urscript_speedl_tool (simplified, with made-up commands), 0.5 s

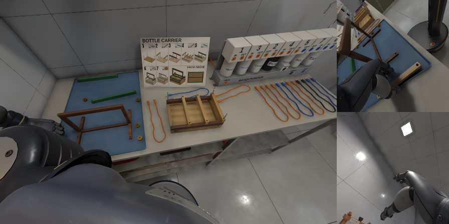R 136 -264 269, 23 2 97, -5 -100 3, 96, tips 15 -12 123, 21 106 124, 4 106 125, -13 107 122, -28 104 102. L -566 596 255, -19 98 -3, -97 -19 -16, 32, tips 15 -23 125, 21 -70 125, 4 -70 126, -13 -71 122, -28 -73 109. Base. Head 25 55. Camera 643, 0 82 57, 100 0 0

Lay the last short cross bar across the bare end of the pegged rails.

right: speedl(in_tool([0.000, 0.000, 0.000, 0.00, 0.00, 0.00]), a=5)
right: rq_move(0)
right: set_thumb([0.000, 0.000, 0.000])
right: set_index([0.000, 0.000, 0.000])
right: set_middle([0.000, 0.000, 0.000])
right: set_ring([0.000, 0.000, 0.000])
right: set_little([0.000, 0.000, 0.000])
left: speedl(in_tool([0.001, -0.012, 0.042, 0.00, 0.01, -0.01]), a=5)
left: rq_move(169)
left: set_thumb([0.000, 0.000, 0.000])
left: set_index([0.000, 0.000, 0.000])
left: set_middle([0.000, 0.000, 0.000])
left: set_ring([0.000, 0.000, 0.000])
left: set_little([0.000, 0.000, 0.000])
set_base([0.000, 0.000, 0.000])
set_head([0.00, 0.00])
